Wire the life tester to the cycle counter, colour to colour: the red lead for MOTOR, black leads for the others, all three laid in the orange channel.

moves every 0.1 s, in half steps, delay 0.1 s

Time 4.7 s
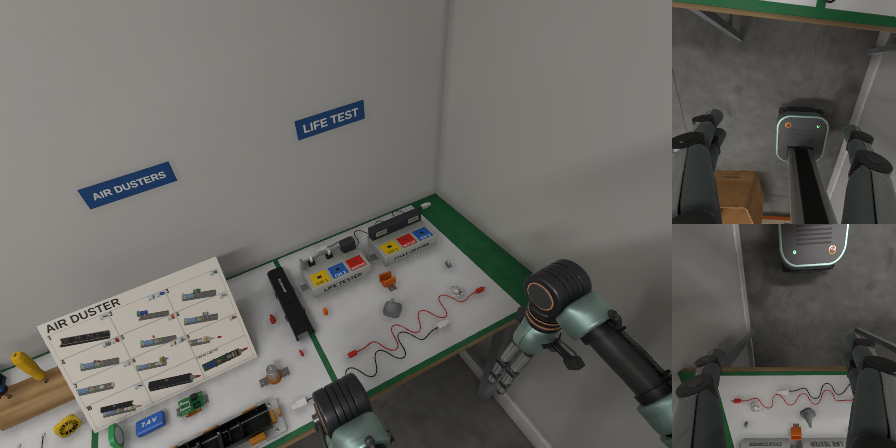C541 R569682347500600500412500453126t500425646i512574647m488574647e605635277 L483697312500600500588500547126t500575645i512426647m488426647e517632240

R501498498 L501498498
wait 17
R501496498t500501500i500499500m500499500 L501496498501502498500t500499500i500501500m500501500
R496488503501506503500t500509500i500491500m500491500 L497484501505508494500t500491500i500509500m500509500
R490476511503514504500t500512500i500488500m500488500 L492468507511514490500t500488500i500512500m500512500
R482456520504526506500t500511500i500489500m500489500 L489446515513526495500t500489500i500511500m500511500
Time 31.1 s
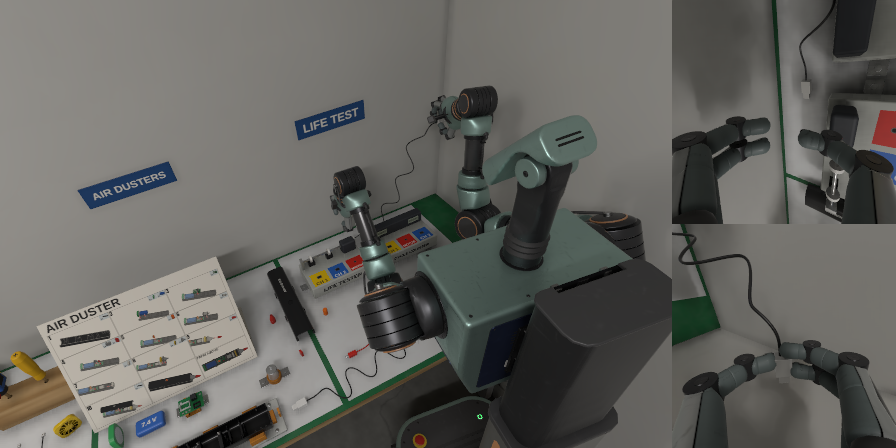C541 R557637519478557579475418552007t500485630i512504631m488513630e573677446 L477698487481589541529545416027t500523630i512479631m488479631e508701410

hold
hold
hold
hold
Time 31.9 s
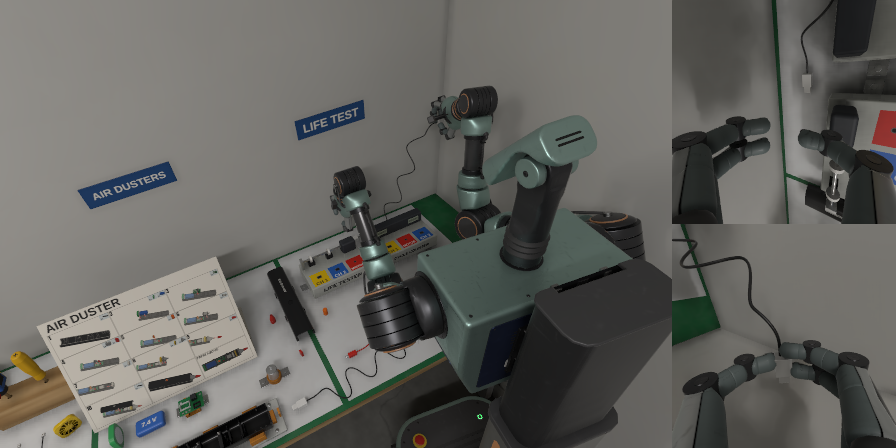C541 R557637519478557579475418552007t500485630i512504631m488513630e573677446 L477698487481589541529545416027t500523630i512479631m488479631e508701410

hold
hold
R501500498
R501506498 L504504502503500495500
R501514498498498499500 L507512503502500490500
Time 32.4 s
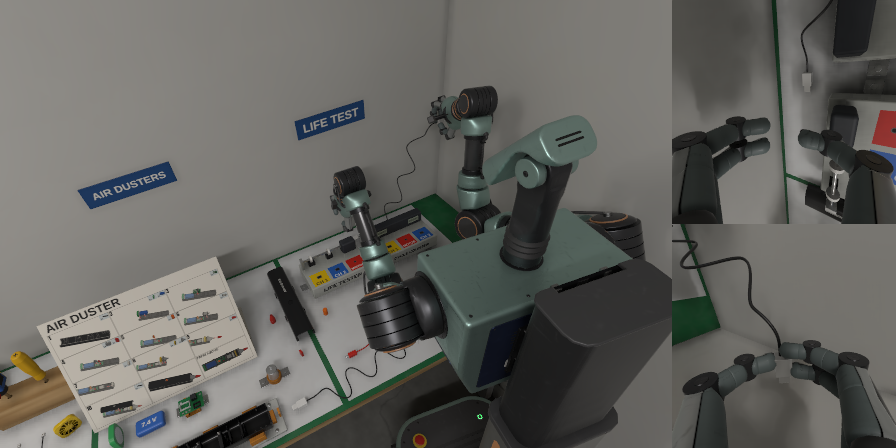C541 R557637519478557579475418552007t500485630i512504631m488513630e573678446 L477698487481589541529545416027t500523630i512479631m488479631e508701410

R498526499496498500500 L513526510494494489500
R497538501494498499500 L520536518484488488500
R498550504492496498500 L526546525476484489500
R497558505489496499500 L528552526472482489500
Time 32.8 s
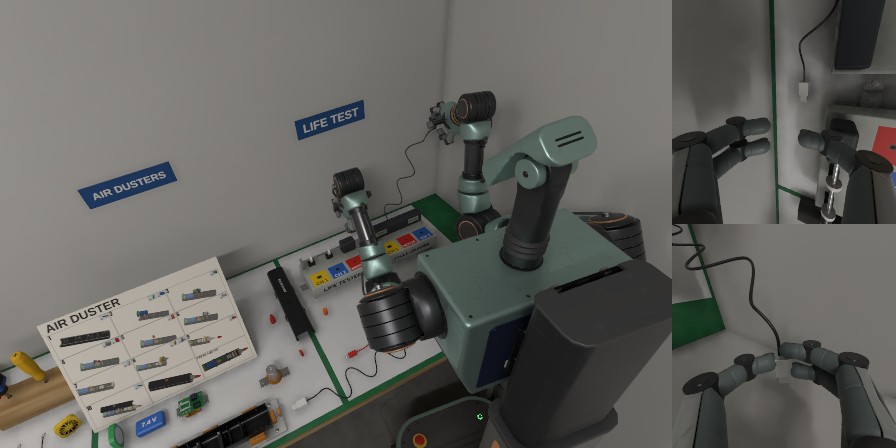C541 R556643520477560577474420554007t500485630i512504631m488513630e573681444 L480703490487592536536538415027t500523630i512479631m488479631e506700410

R496562505489496499500 L523556522468484492500
R496560503489496499500 L515554516467490496500
R497552501489496499500 L505548509467496500500
R497544501492496498500 L501540503470500504500
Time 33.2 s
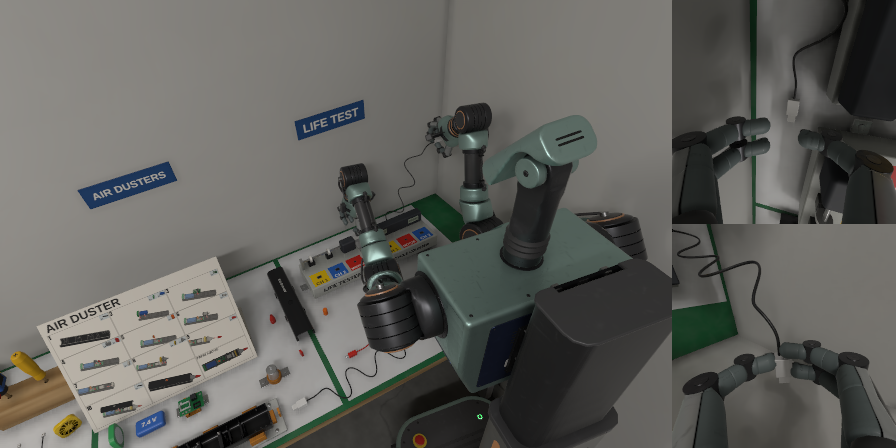C541 R556654521476565572472424559007t500485630i512504631m488513630e576687442 L484714494489598516547519414027t500523630i512479631m488479631e505692417

R497532501494498499500 L498528499477502502500
R498518499 L499516497487504500500
R499508497 L499506497494502499500
R502500496500498500500
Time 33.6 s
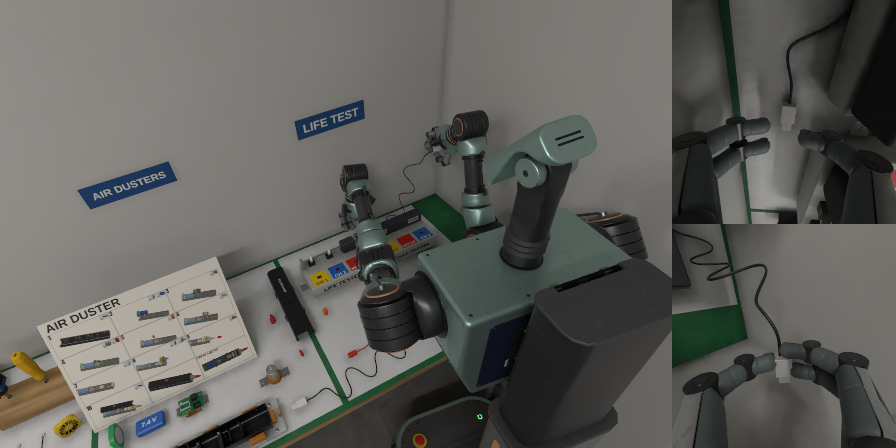C541 R555664522475569568471428563007t500485630i512504631m488513630e578691441 L484722495488599494546501411027t500523630i512479631m488479631e503685422

hold
R501496498500500500500
hold
hold
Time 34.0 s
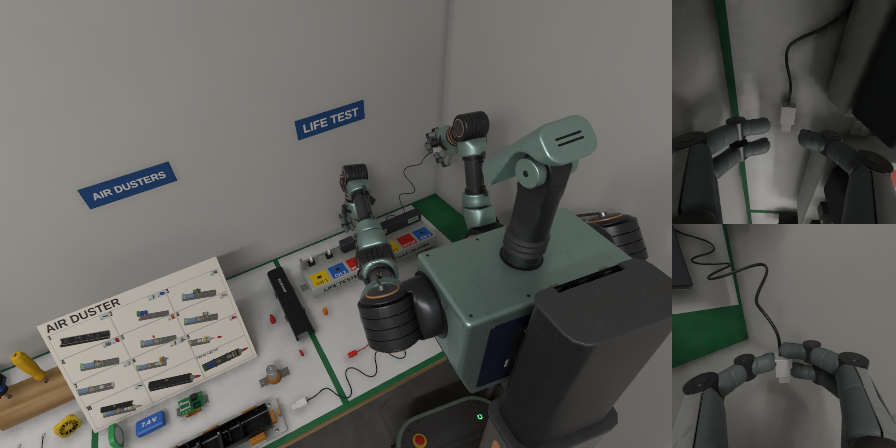C541 R555664521474569568470428562007t500485630i512504631m488513630e579691441 L484723495488599493546500411027t500523630i512479631m488479631e502684422

hold
hold
L504502497500502500500
L505506498500506500500
L510512498500510500500
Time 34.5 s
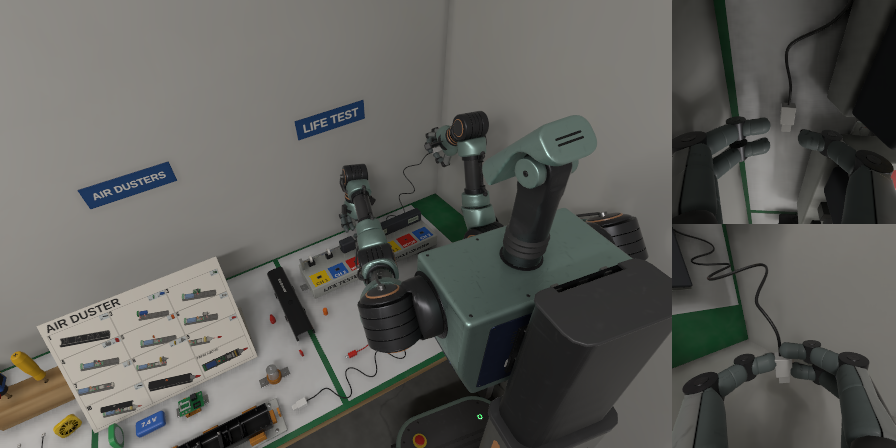C541 R555664522475569568470428563007t500485630i512504631m488513630e578691441 L484723495488599494546500411027t500523630i512479631m488479631e502684422

L512518499502512501500
L513522500502512501500
L512524499500510500500
L507520499500508500500
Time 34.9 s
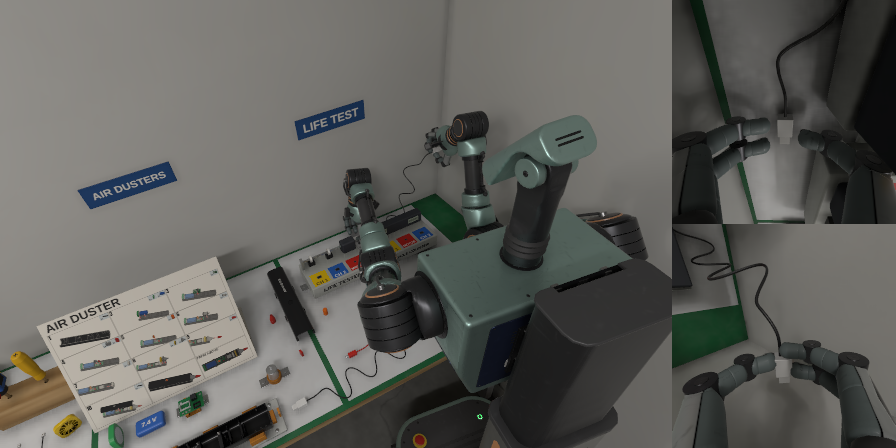C541 R555664521475569568470428563007t500485630i512504631m488513630e578691441 L486727495487599495538500408027t500523630i512479631m488479631e504686421

L505514498t500497500i500504500m500504500
L504506497500502500500t500496500i500505500m500505500
L502504496t500496500i500505500m500505500
Lt500496500i500505500m500505500
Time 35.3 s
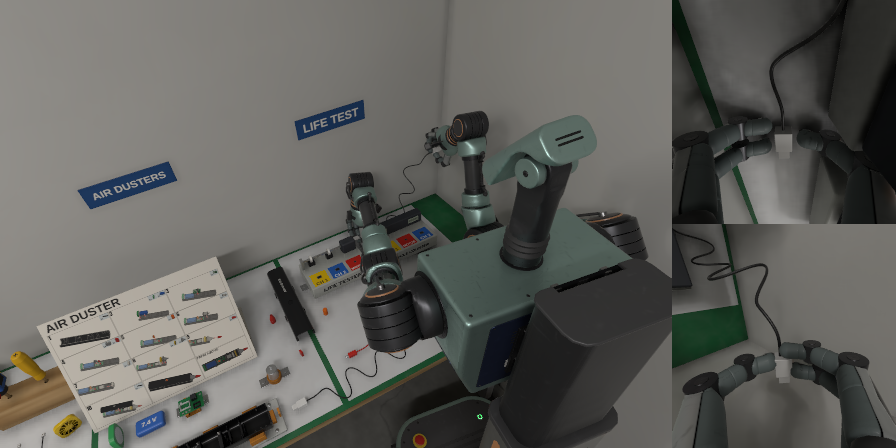C541 R555664522475569568470428563007t500485630i512504631m488513630e578691441 L488730495487599495535500406024t500521630i512480630m488480631e505687420

Lt500497500i500505501m500505500
Lt500497500i500504501m500505500
Lt500499500i500504501m500502500
Lt500501500i500504501m500499500
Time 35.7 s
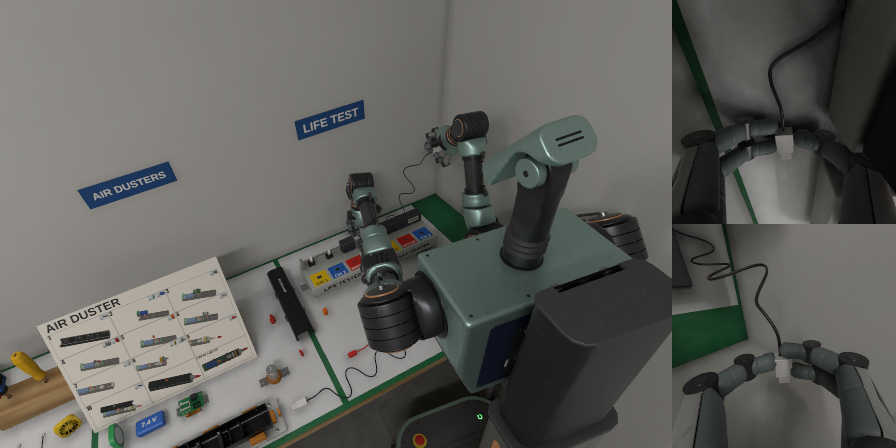C541 R555664521474569568470428563007t500485630i512504631m488513630e578691441 L488730495487599495535500406014t500517630i512486630m488486631e505687420

Li500504500
Li500504500m500500499
Li500504501
L500500496500500500500t500501500i500504501
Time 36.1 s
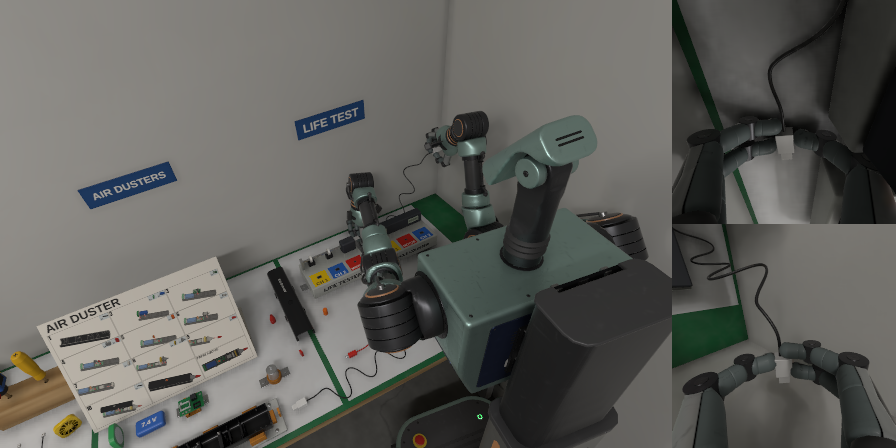C541 R555664522475569568470428563007t500485630i512504631m488513630e578691441 L488730495487599495535500406013t500518630i512490630m488486631e505687420

L500498496i500504501
L500494496501500498500i500505500
L500482496506500496500i500505500
L497466496511500496500i500506499
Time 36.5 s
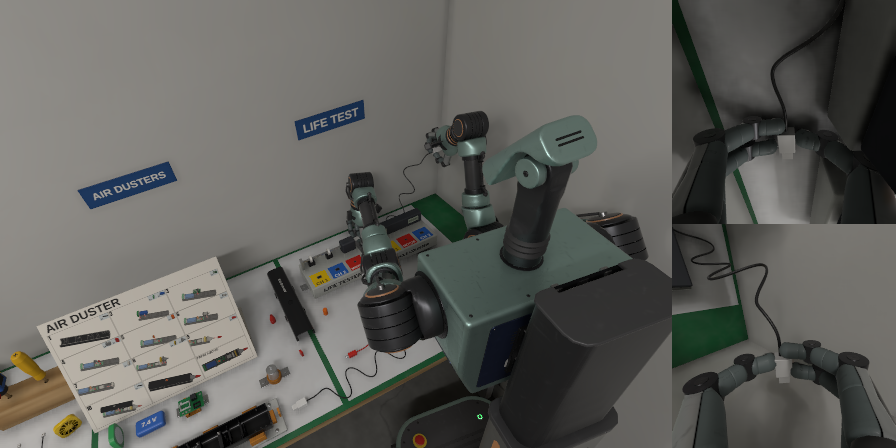C541 R555664522475569568470428563007t500485630i512504631m488513630e578691441 L488730495488599496535500406012t500519630i512493631m488486630e505688420

L495442496516498499500t500497499i500501499
L491422496526496501500t500492497i500504497m500504499
L483408490535488501500t500487493i500508494m500508496
L475398486544480501500t500484491i500512492m500511494
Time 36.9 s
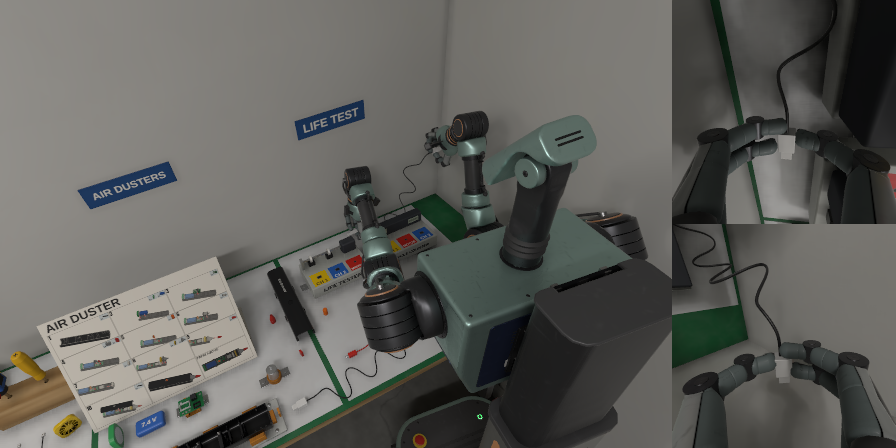C541 R555664522475569568470428563007t500485630i512504631m488513630e578691441 L486719495489599509536512408010t500518630i512495631m488487630e506691417

R501498498500504504500 L466400484547472500500m500511494
R501498498500508509500 L457404480547464498500
R500496500500514520500 L448410474546456495500t500487493i500509495m500510496
R498494499500522533500 L443418471547452493500t500486492i500510494m500511495
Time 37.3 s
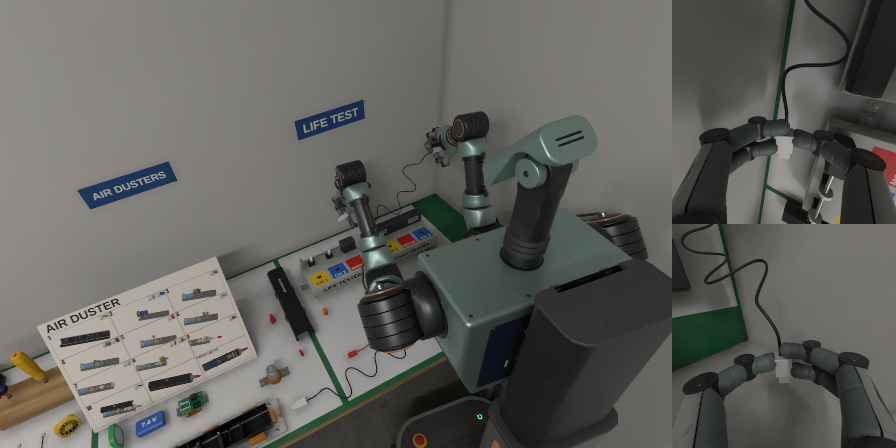C541 R555664522474569568473427563007t500485630i512504631m488513630e579691441 L481701493486593535550537422006t500515629i512497630m488487630e506697413

R497492501498532547500 L439426469548450492500m500512495
R497490501498536556500 L437432469547450489500t500485491i500511493
R497490501497536563500 L434434467551452484500
R497490501494534565500t500513492i500489493m500490495 L432436466555458482500
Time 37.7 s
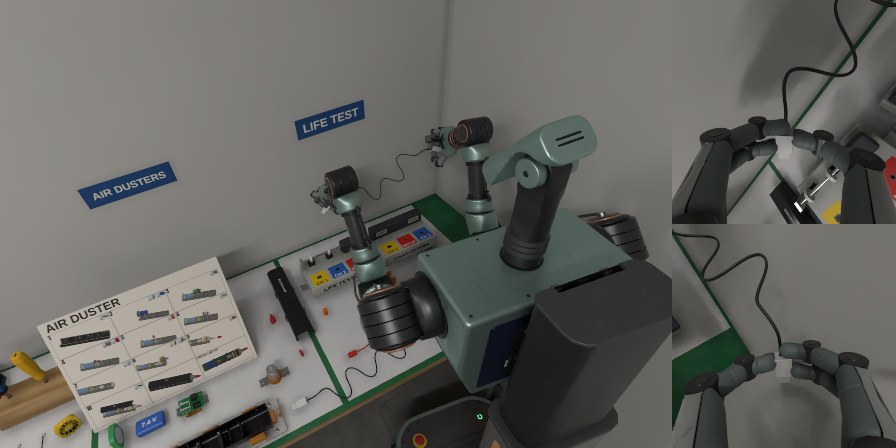C541 R554662522469560574513426566007t500485630i512504631m488513630e580695438 L466681487472575560577555467006t500515630i512497630m488487630e500702408

R496490503493534567500 L430436465558462476500
R496490503494532565500t500514492i500488493m500489495 L434438467557468472500
R497492501494526561500t500515490i500487492m500488494 L439442469555474473500t500486492i500510494m500512495
R497492501493520552500 L450452475547480475500t500489494i500508496m500510496
